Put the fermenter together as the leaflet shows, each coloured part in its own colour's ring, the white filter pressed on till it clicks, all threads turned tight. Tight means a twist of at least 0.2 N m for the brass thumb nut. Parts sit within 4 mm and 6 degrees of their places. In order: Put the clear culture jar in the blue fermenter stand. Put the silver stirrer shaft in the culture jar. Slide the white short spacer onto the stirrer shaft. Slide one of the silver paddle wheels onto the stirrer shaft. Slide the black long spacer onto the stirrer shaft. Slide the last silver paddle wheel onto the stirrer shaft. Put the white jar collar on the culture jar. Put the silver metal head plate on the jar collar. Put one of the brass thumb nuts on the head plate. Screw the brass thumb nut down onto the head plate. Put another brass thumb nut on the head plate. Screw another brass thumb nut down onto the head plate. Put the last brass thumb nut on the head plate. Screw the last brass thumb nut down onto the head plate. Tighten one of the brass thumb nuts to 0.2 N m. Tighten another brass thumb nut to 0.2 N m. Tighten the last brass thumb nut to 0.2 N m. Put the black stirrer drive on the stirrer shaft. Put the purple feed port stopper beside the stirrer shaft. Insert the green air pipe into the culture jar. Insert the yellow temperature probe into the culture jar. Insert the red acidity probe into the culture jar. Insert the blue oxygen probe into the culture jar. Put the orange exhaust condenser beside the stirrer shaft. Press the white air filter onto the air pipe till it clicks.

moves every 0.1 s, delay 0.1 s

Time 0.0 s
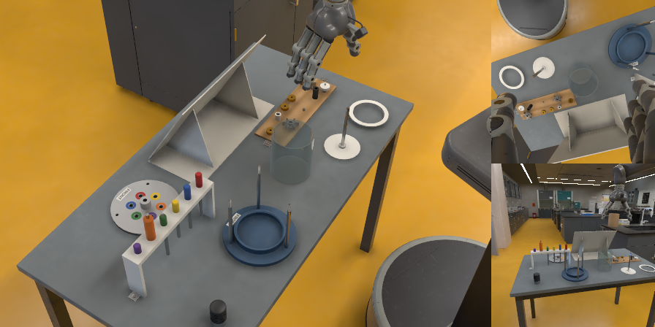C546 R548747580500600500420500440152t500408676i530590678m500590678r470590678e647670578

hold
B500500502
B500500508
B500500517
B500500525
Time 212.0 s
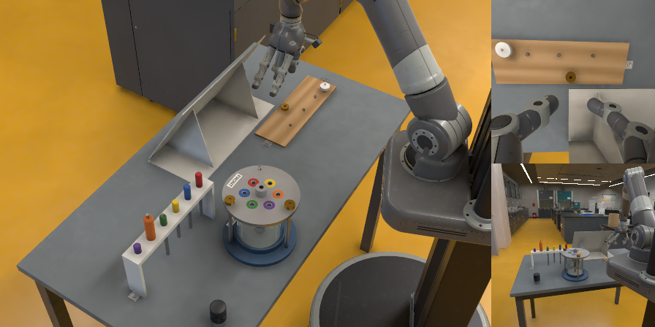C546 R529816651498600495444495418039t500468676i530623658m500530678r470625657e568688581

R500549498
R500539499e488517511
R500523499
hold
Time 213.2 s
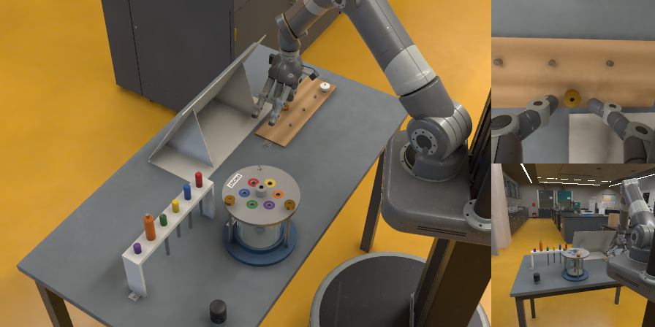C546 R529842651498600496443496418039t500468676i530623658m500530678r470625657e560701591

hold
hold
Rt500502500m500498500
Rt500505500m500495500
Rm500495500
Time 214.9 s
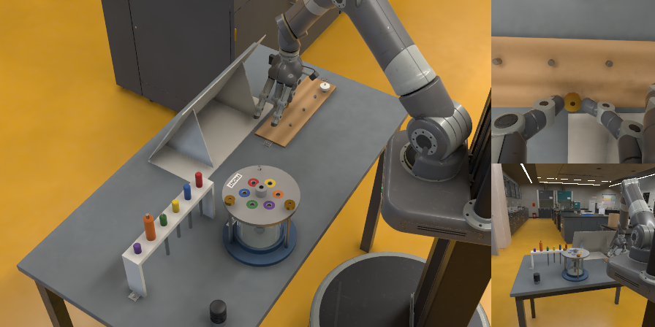C546 R528839650497600497445496417022t500476676i530608671m500521678r470613666e560701591

R492477461500484500500i500501499r500492505
R490475452500480499500r500492505
R489474448500478499500r500492505
R489473446499478500500i500497502r500494503e512475465
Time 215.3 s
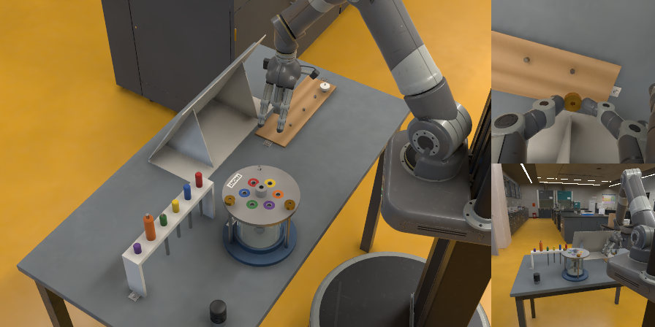C546 R525829632498600497469496405022t500476676i530608670m500521678r470603672e565690580

R489473446499478500500i500495503r500497501
R489473446500477499500
R488472446499477499500i500498501r500497501
R488472446499477499500i500498501r500496502
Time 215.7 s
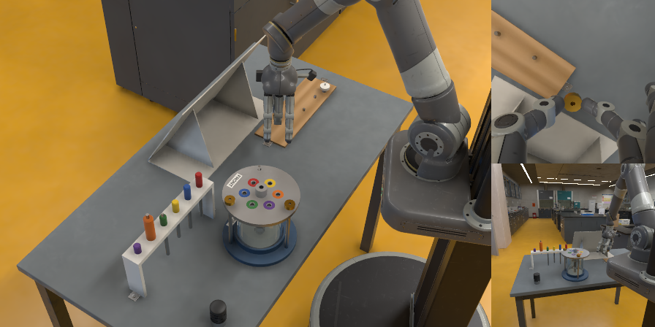C546 R520817608499600497503497400022t500476676i530604673m500521678r470599675e571679565

R489473446499478499500
R489473445499478499500i500498501
R488473446499477500500
R488473446499477500500i500498501
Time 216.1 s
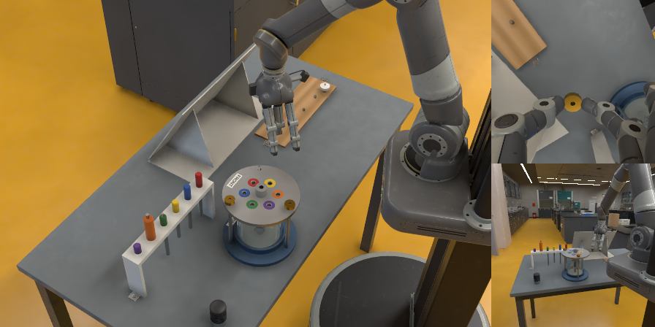C546 R515805584501600497537496407022t500476676i530602673m500521678r470595676e581672553

R488473446499477499500
R488473446500478499500
R489474448500479500500i500498501
R490477451499480500500
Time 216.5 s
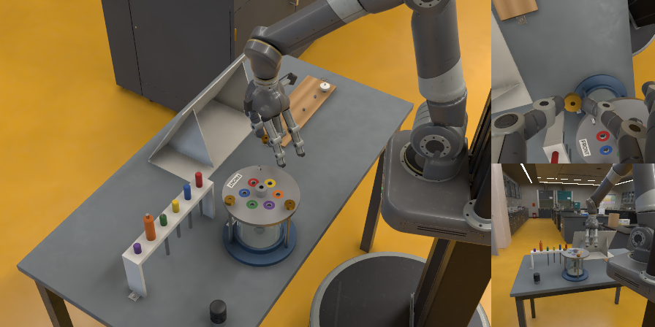C546 R510793560502600498567497426022t500476676i530601674m500521678r470595677e588669545

R492488462499484499500
R494502474499489499500
R496507486499494500500
R499504495
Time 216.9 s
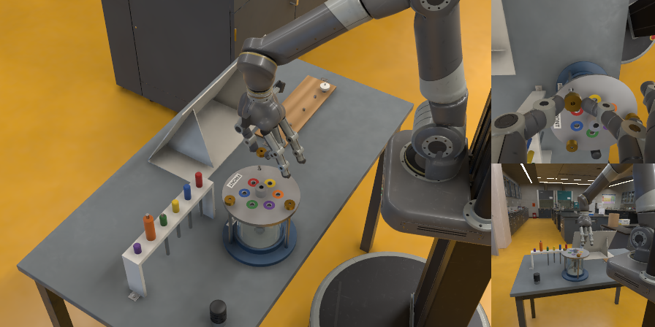C546 R507789545504600498581496442022t500476676i530599675m500521678r470595677e589668541

hold
hold
R499507501
R498515501t500513495i500502499m500481493r500505497
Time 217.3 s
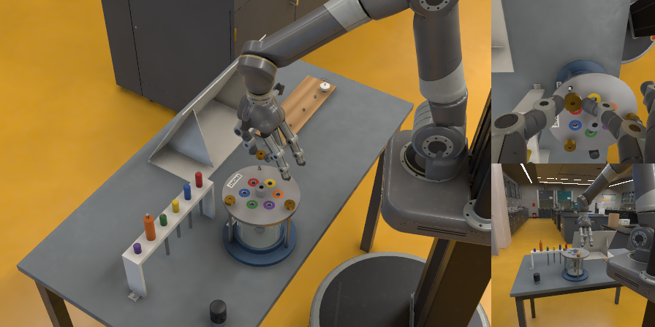C546 R507790545503600498582496442022t500476676i530599675m500521678r470595677e589669541

R499518501t500522491i500502498m500467485r500506497
R499516501t500529487i500501499m500458478r500503498
R500513500t500528487i500499500r500499500
R501511500i500496502m500459478r500497501
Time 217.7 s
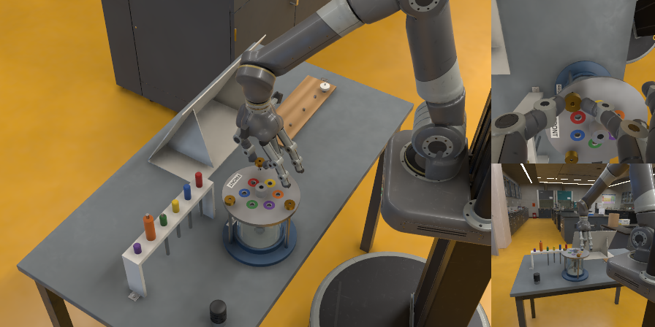C546 R507798545503600498581496442019t500478675i530600674m500520677r470599674e584670543

R501507500i500495502r500497502
hold
hold
hold
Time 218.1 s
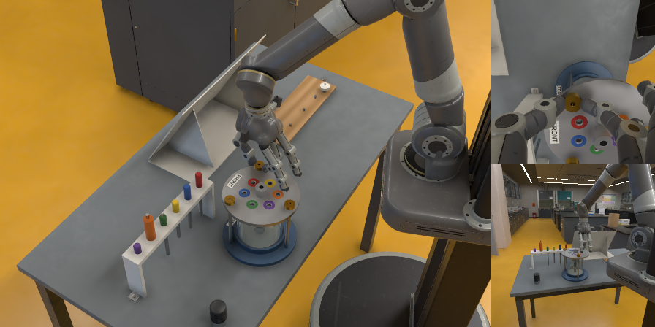C546 R507800545503600498581496442019t500477675i530595676m500520677r470596676e582671543

Rt500501500i500508496m500490500r500509495
Rt500495501i500517491m500485495r500517490
Rt500494502i500517490r500517490
Ri500516489m500486494r500516489
Rt500501500i500515488m500487495r500515489
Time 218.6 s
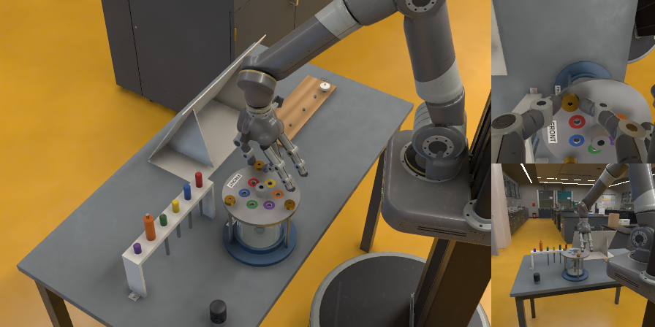C546 R507800545503600498581496442022t500471677i530611667m500517677r470612667e583670543

Rt500506498r500512490
Rt500511496m500487495
Rt500514495i500503497
hold
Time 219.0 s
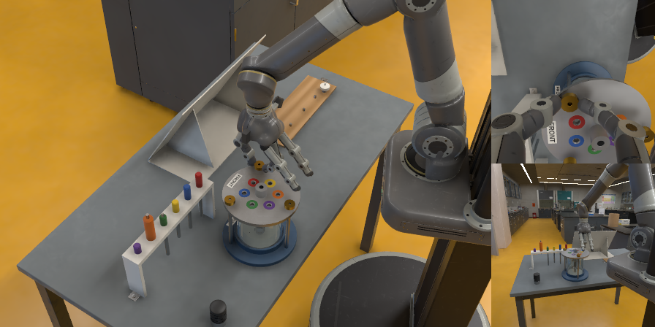C546 R507800545504600498581496442021t500472676i530624657m500517677r470625656e583670543

Rt500504500
Rt500505500i500500501
Rt500507499
R499499502500503500500t500510498i500501500m500486495
R499499502500521500500t500513496
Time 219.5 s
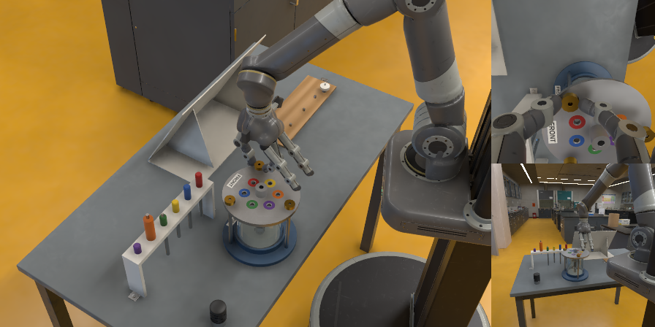C546 R507800545503600498581496442021t500472677i530626656m500517677r470626655e583670543

R499500502500540500500t500514495
R499500502500549500500
R500499502500550500500
R501499501500550500500
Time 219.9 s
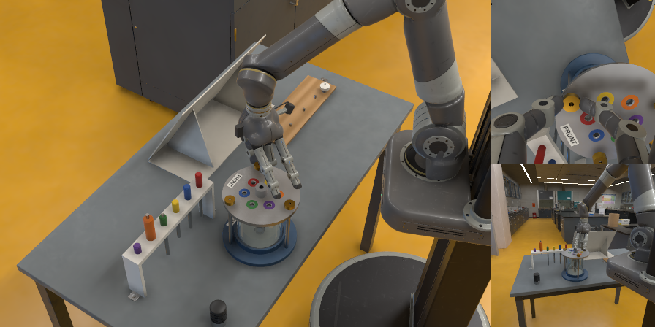C546 R507800545502600496543495410020t500475676i530625657m500519678r470626655e583670542

R501499501500549500500
R501499501500548500500
R502499501501547500500
R502499501501547500500
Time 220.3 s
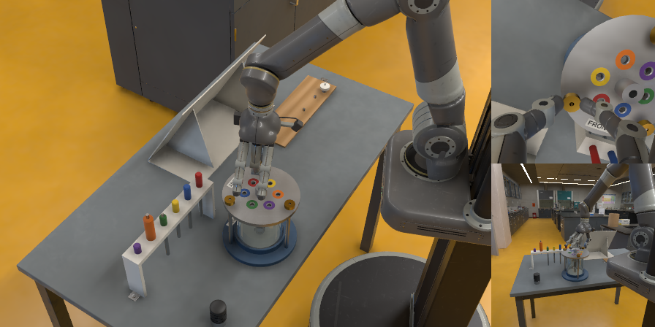C546 R506800545499600495470495405020t500475676i530625657m500519678r470626655e584670541

R502499501500546500500
R502500501500546500500
R502500500500546500500
R502499500500546500500
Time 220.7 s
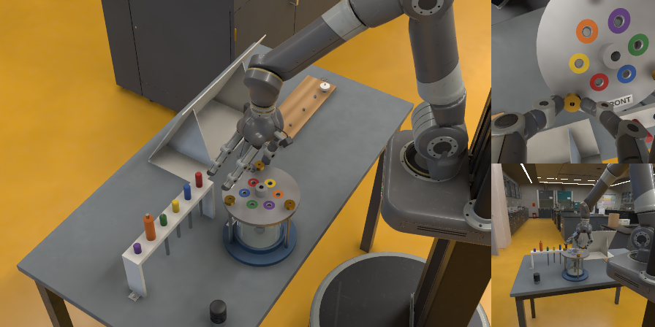C546 R506800545496600498415496447020t500476676i530625657m500520678r470626655e586669539

R502499500500546500500
R502500500500546500500
R502500499500546499500
R502499499500546499500
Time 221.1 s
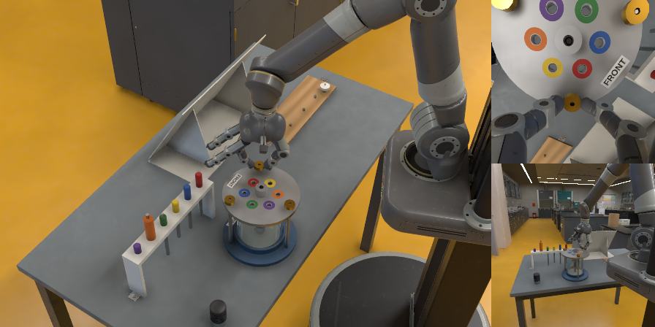C546 R507800546495600501401495514020t500476676i530625657m500520678r470626655e587669538

R502499499500546500500
R502500499500546500500
R501500499499547500500
R501500499499547500500
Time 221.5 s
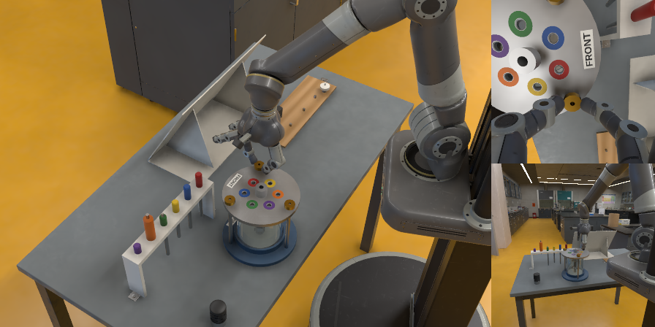C546 R507800546497600503434495575020t500476676i530625657m500520678r470626655e586669536

R501499499500548500500
R501499499500549499500e495502491
R501500499500549499500
R500500499500550500500
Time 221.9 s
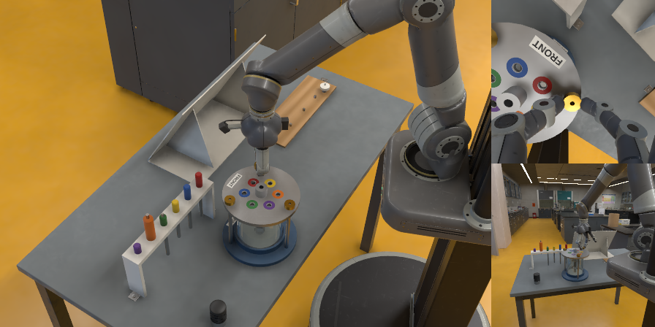C546 R507800546500600504502496600020t500476676i530625657m500520678r470626655e584670533

R500500499500551500500
R500500499500552500500
R500500499500553500500
R500499500500541501500
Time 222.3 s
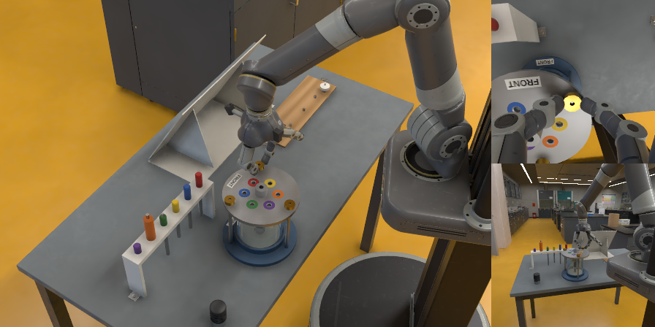C546 R507800545503600503573495569020t500476676i530625657m500520678r470626655e582671531

R500500500500519501500
hold
hold
Rt500490500i500502498m500509500
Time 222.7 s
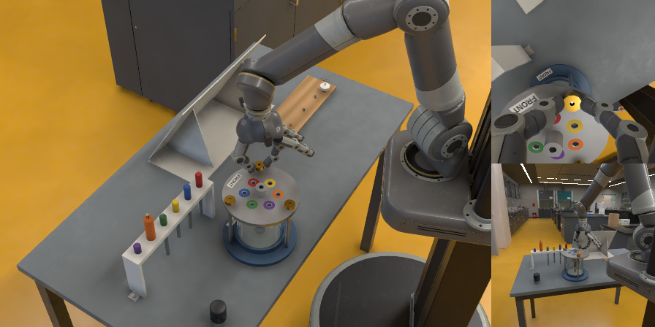C546 R507800545504600502593496537020t500476676i530625657m500520678r470626655e582671530

Rt500483499m500508499
Rm500508499
Rt500492500m500509500
Rt500502500m500505500
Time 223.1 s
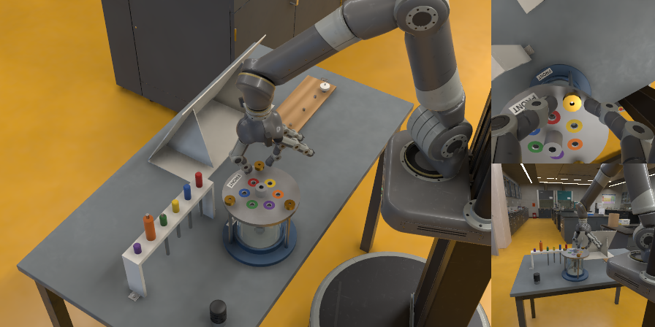C546 R507800545503600502593496537040t500463675i530625656m500526677r470626655e582671530

Rt500505501m500502501
Rt500505500
hold
Rt500502500
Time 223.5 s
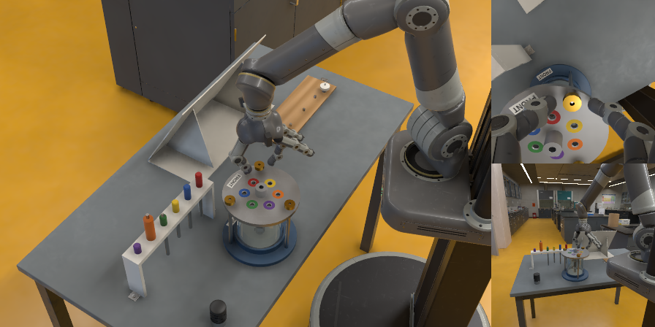C546 R507800545503600502593496537042t500465676i530625656m500531678r470626655e582671530

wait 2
R500500500500478500500
R501500501500456500500
R501499501500450500500
R500499500499450500500
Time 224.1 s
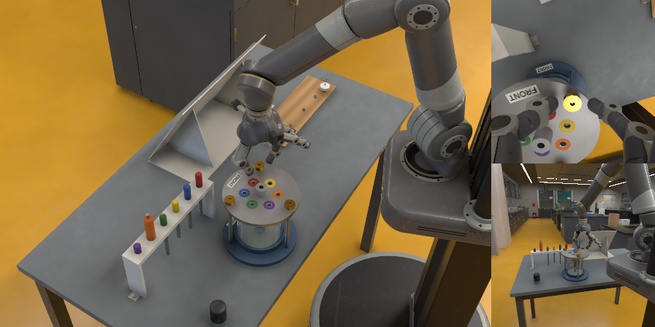C546 R507800545503600503575496566040t500467676i530625656m500531678r470626655e582671531

R500500500499450500500
R500500501500451500500
R500500501500451500500
R500500500500452500500
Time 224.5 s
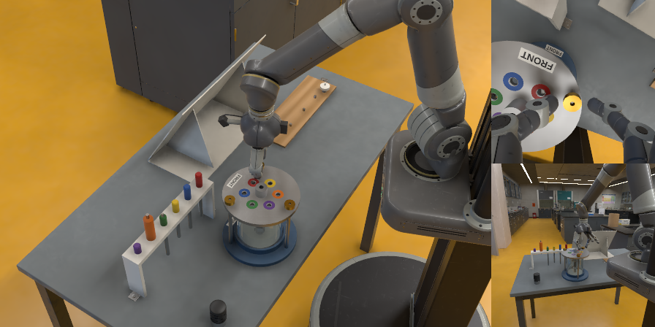C546 R507800546500600503508497600040t500467676i530625656m500531678r470626655e584670533

R500500500500452500500
R500499500499453499500
R500499500499453499500
R499500500500453500500
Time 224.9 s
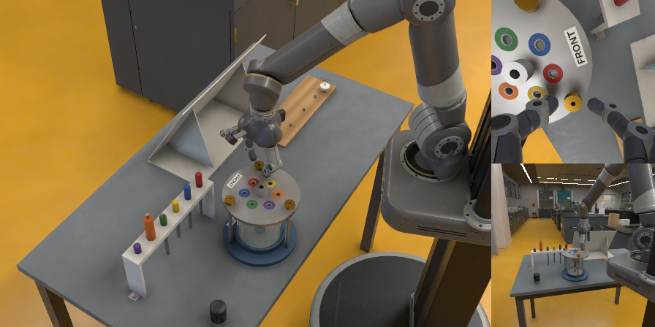C546 R507800545498600502438497579040t500467676i530625656m500531678r470626655e585670535

R500500500500453500500
R500500500500453499500
R500500501500453499500
R500500500500453499500
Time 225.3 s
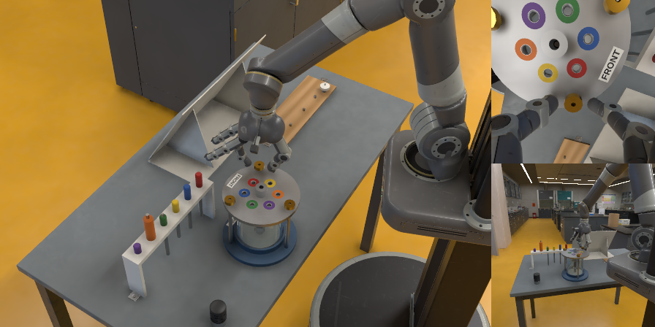C546 R507800545498600501402498517040t500467676i530625656m500531678r470626655e585670537

R500500500500453500500
R499500500500453500500
R500500499500453499500
R500500499500452499500
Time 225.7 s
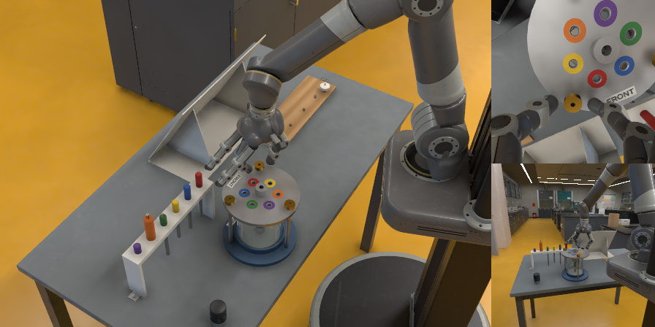C546 R507800545498600499415498447040t500467676i530625656m500531678r470626655e585670539

R500500500500451500500
R500500500501451500500
R500500500501451500500
R500500500500451500500
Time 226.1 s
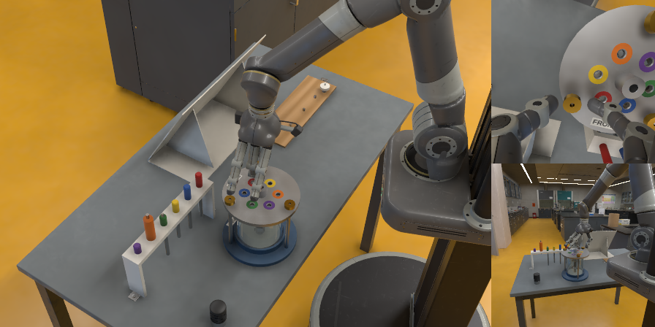C546 R507800545500600499475499403040t500467676i530625656m500531678r470626655e584670540

R501500500500451500500
R501499500501451500500
R500499500501451500500
R500500500500454500500
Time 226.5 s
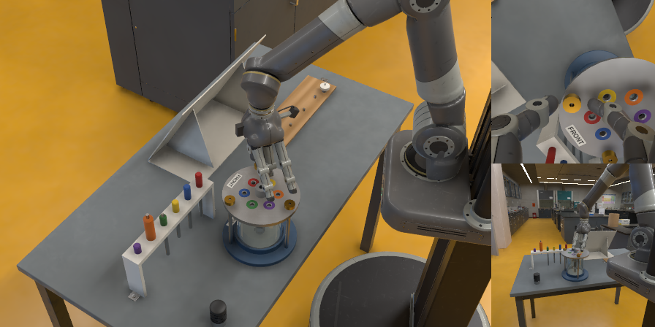C546 R507800545500600500549500413040t500467676i530625656m500531678r470626655e585670542

R501500500500472500500
R501500500500491500500
hold
hold
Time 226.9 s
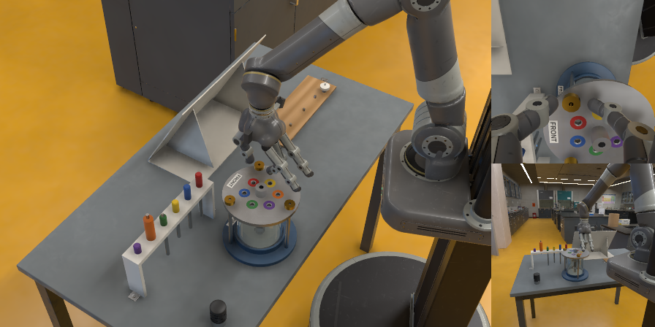C546 R507800545500600500582500443040t500467676i530625656m500531678r470626655e585670543

Rt500508500m500490500
Rm500487498
Rt500507500m500486497
Rm500486496
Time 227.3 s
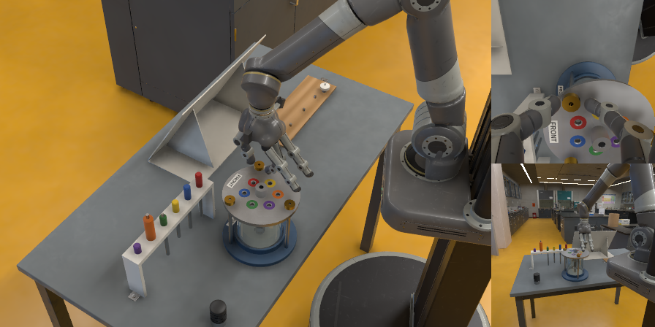C546 R507800545500600500582500442028t500472676i530625656m500523678r470626655e585670543

Rt500505500m500487497
Rt500507500m500486496
Rt500509499
Rt500511497
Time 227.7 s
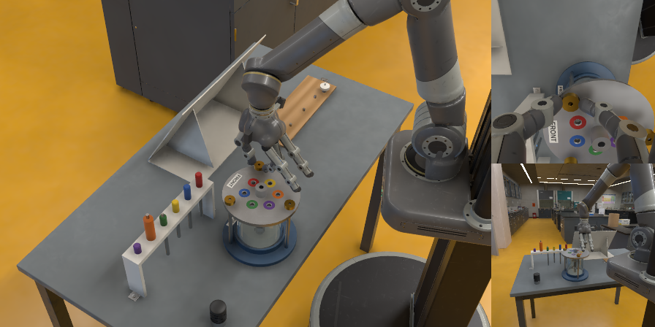C546 R507800545500600500582500442021t500473677i530625656m500518677r470626655e585670543

Rt500512495
Rt500513494
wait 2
R500500500500521500500
R500500499500542500500
R499500499500549500500
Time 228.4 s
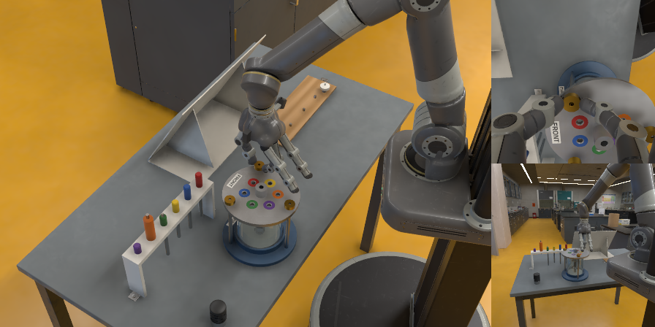C546 R507800545500600500573500432020t500475676i530625656m500519678r470626655e585670542

R499500500500550500500
R500500500500550500500
R499500499500549500500
R499500500500549500500
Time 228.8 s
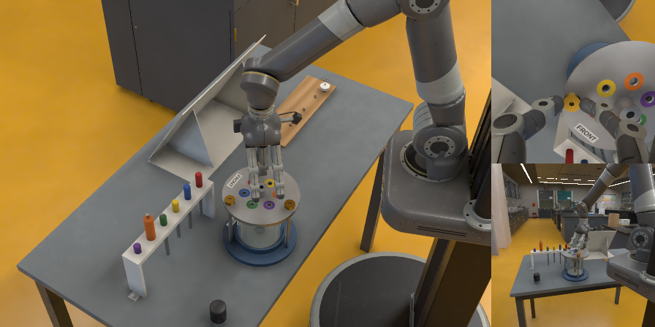C546 R507800545500600500506500400020t500475676i530625656m500519678r470626655e584670541

R499500500500549500500
R499500500500549500500
R500500500500549500500
R500500500500549500500
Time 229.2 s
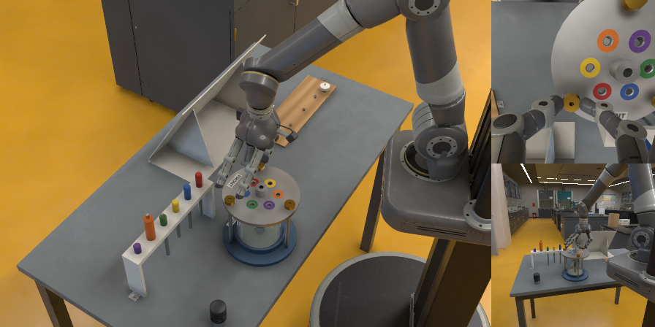C546 R506800545500600500435500424020t500475676i530625656m500519678r470626655e584670540

R500500500500549500500
R500500500500549500500
R500500500500549500500
R500500500500550500500
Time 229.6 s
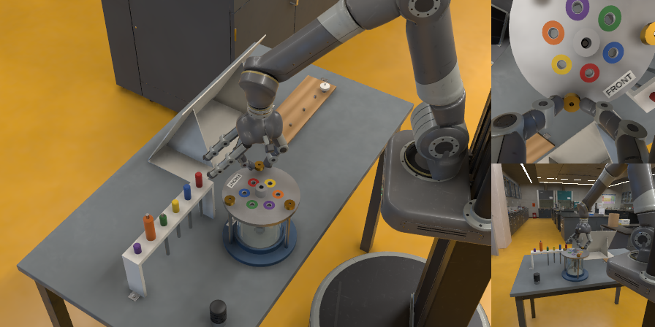C546 R506800545500600500401500490020t500475676i530625656m500519678r470626655e584670538

R500500500500550500500e498500493
R500500500500549500500
R500500500500549500500
R500500500500549500500
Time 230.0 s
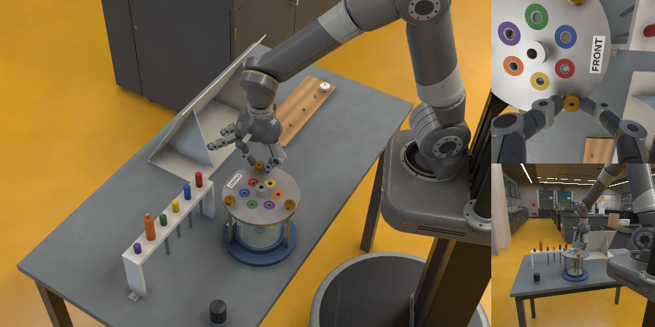C546 R506800546500600500422500562020t500475676i530625656m500519678r470626655e583670536

R500500500500549500500
R501500500500549500500
R501500500500549500500
R500500500500549500500
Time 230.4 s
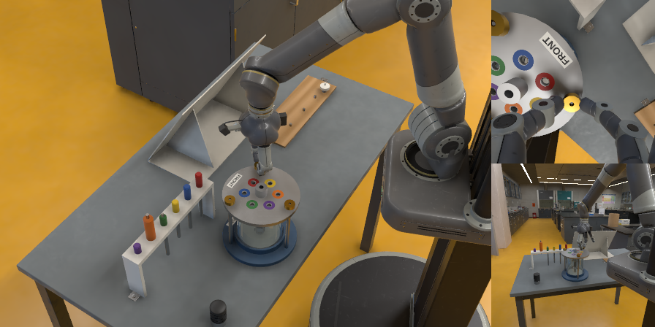C546 R507800546500600500486500599020t500475675i530625656m500519678r470626655e583670534

R500500500500549500500
R501500500500549500500
R501500500500549500500
R500500499500549500500
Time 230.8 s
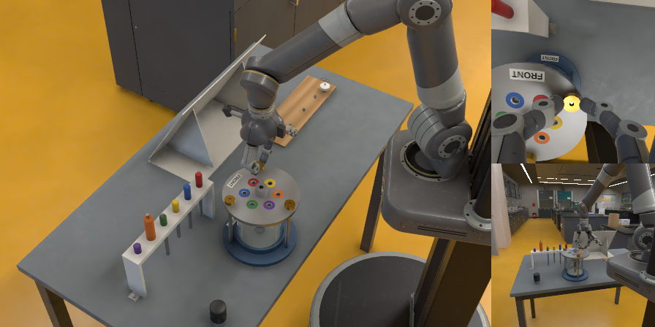C546 R507800546500600500558500581020t500475675i530625656m500519678r470626655e583670532

R500500500500540500500
R500500500500520501500
hold
hold
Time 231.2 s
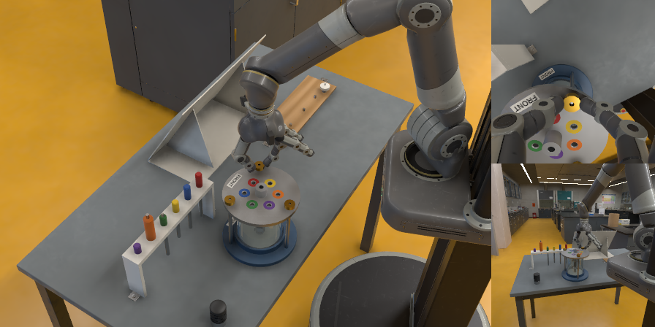C546 R507800545500600500593500538020t500475675i530625656m500519678r470626655e583670531

hold
Rt500490500m500509500
Rt500485500m500508499
Rt500483499m500507498
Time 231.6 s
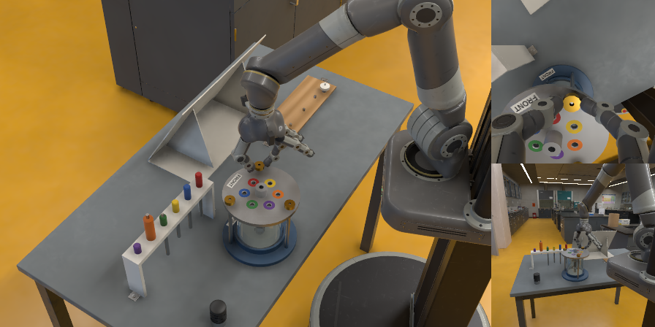C546 R507800546500600500593500538026t500472675i530625656m500522677r470626655e584670531

Rt500493500m500509500
Rt500502500m500505501
Rt500506501
Rm500500501
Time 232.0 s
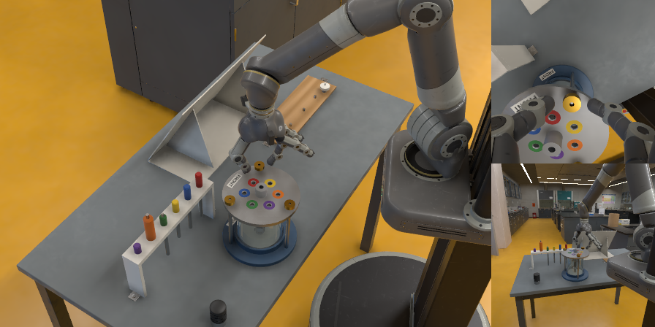C546 R507800546500600500593500538044t500463675i530625656m500531677r470626655e584670531

hold
Rt500502500
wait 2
R500500500500479500500
R501500500500458500500
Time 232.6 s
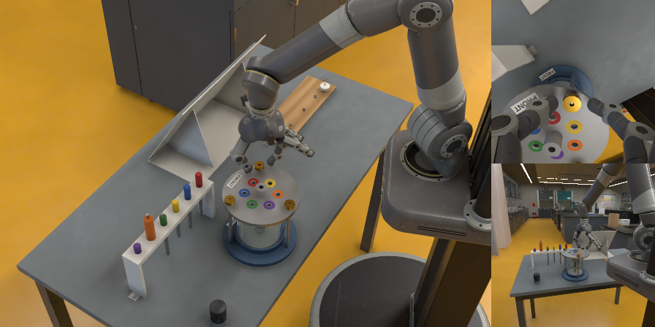C546 R507800546500600500592500538040t500467676i530625656m500530678r470626655e584670531

R501500500500451499500
R500500500500450499500
R499500500500450500500
R500500500500451500500
